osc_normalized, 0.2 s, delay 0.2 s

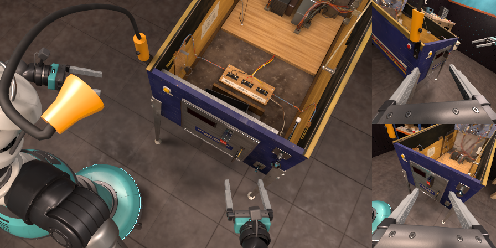R 293 -455 880, 72 42 -56, 52 -86 2, 80. L 341 83 861, 48 -81 -33, -70 -58 41, 80. Camera 116 -370 1695, 29 16 -94, 51 -86 1

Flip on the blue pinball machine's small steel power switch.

[0.000, 0.000, -0.048, 0.000, 0.000, 0.000, -1.00, 0.000, -0.001, -0.047, 0.000, 0.000, 0.000, -1.00]
